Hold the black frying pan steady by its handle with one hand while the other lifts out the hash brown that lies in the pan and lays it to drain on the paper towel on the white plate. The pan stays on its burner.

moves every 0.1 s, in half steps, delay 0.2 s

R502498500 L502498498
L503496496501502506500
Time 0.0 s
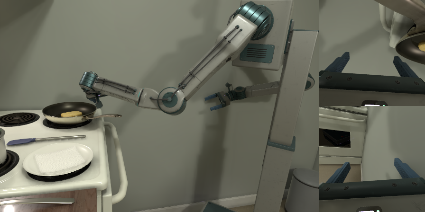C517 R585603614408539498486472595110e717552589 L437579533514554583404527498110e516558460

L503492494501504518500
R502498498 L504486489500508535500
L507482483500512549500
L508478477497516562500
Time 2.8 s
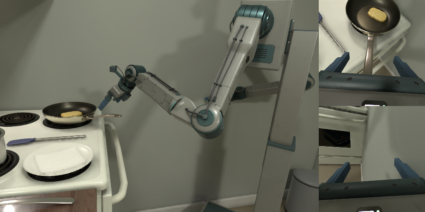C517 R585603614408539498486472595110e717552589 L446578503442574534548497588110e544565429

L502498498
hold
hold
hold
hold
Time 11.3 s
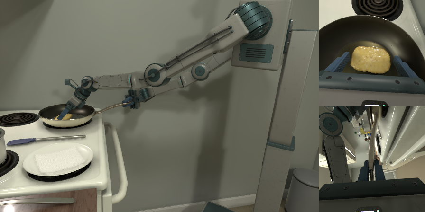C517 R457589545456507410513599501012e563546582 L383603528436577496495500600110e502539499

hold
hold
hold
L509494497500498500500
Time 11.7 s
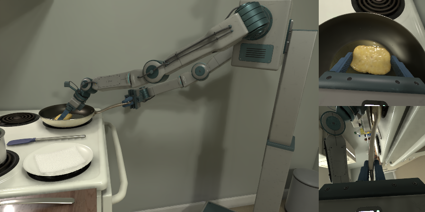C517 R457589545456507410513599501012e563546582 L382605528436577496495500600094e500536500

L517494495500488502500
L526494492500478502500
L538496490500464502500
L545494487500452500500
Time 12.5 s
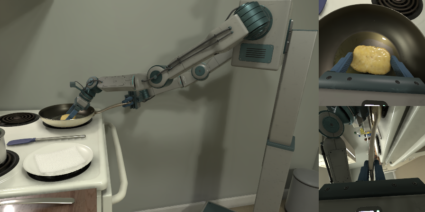C517 R457589545456507410513599502012e563546582 L391605525441577475462500592094e505542504

L526494492500476502500
hold
L509496497500496500500
hold
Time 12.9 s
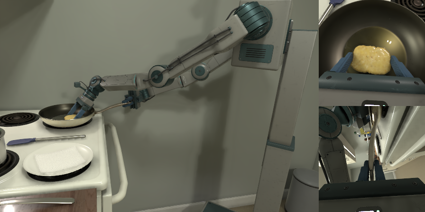C517 R457589545456507410513599502012e563546582 L395605524445576465446500584094e506542506

hold
L504490501
L504470501500504500500
L504452501500512500500
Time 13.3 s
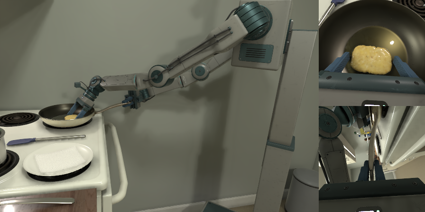C517 R457589545456507410513599502012e563546582 L395605524446577465446500584110e506541506

L502450498500534500500
L500460498500556500500
L498474498500572502500
L498484500500580502500
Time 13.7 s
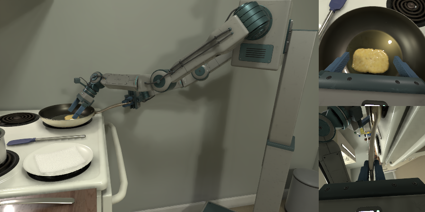C517 R457589545456507410513599501012e563546582 L395599524442577474459500591110e510549500

L500488500500582502500
L502492500500582502500
L502492500500582502500
L504492501500582502500
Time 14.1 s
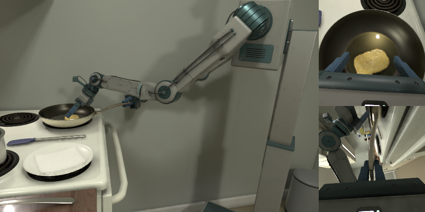C517 R457589545456507410513599502012e563546582 L395597524436577503504500600110e514556488

L504492499500582500500
L506490499500582500500
L509492497502582500500
L511490498502580500500
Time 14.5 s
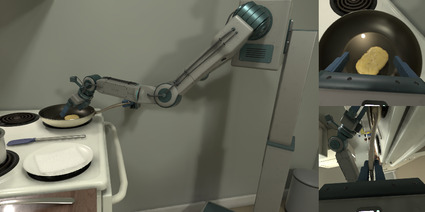C517 R457589545456507410513599502012e563546582 L395597523444577531549501587110e512556477

L511492498502568500500
L509490497500552500500
L508492499500532500500
L506492499500516502500
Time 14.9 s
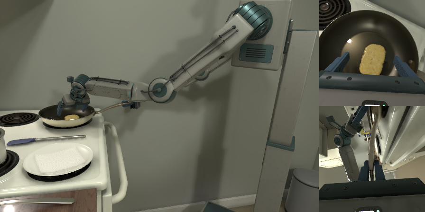C517 R457589545456507410513599502012e563546582 L396596523461577551580500560110e506549473

hold
L504496501
hold
hold
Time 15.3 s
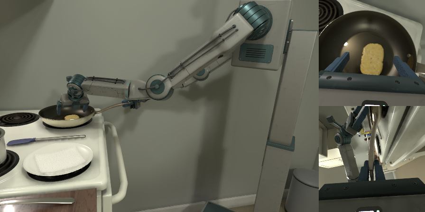C517 R457589545456507410513599502012e563546582 L396596523464576554584501555110e505548473

hold
hold
hold
hold
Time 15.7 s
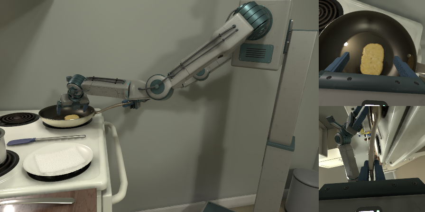C517 R457589545456507410513599502012e563546582 L396596523464576554584501555110e504548473

hold
hold
L503508507500508498486
L502520513500516498500
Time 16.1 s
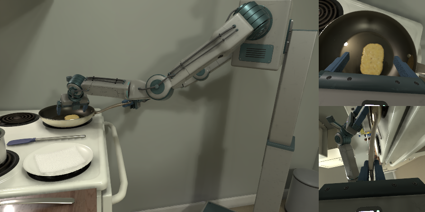C517 R457589545456507410513599502012e563546582 L396596523464576554584501555110e504548473

L501532516500516498500
L502536513500512500500
L505532509
L505526505
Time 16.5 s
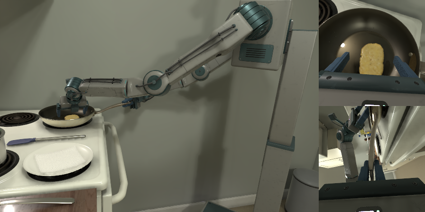C517 R457589545456507410513599502012e563546582 L395601525470577557588499548097e501543477

L506516503
hold
hold
L504496501500500500462
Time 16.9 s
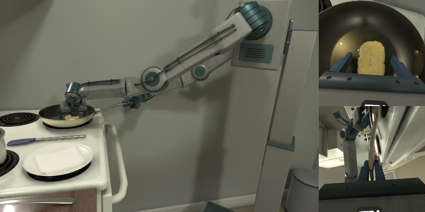C517 R457589545456507410513599502012e563546582 L395605526470577557588500547096e499541479

hold
L506494501
hold
L506494499
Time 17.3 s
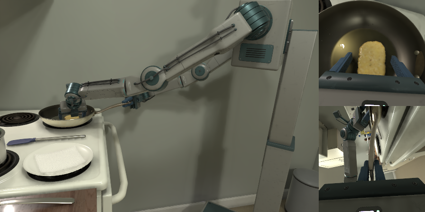C517 R457589545456507410513599502012e563546582 L395605526470577557588499547084e499540479

hold
L504492499
L506480499
L507462497
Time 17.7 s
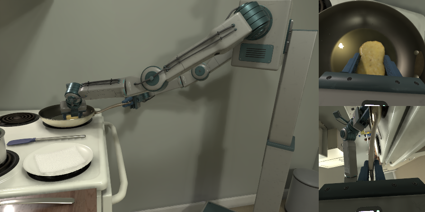C517 R457589545456507410513599502012e563546582 L395605526470577557588499547060e499540479

L507440495
L507422495
L509416493
L507416493
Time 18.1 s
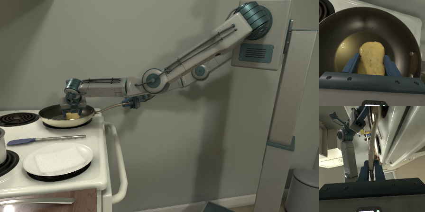C517 R457589545456507410513599502012e563546582 L396598525470577557588500547060e501543476

L507426493
L507440497
L506462499
L504478499
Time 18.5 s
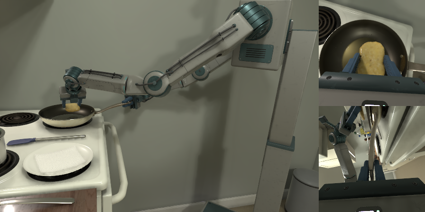C517 R457589545456507410513599502012e563546582 L396586524470577557588500547060e502544472

hold
hold
hold
hold
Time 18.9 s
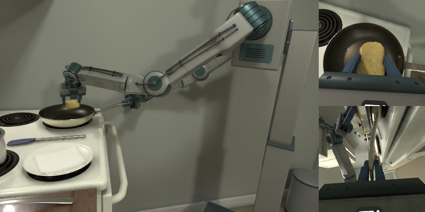C517 R457589545456507410513599502012e563546582 L396584524470577557588499547059e502544472

hold
hold
hold
hold
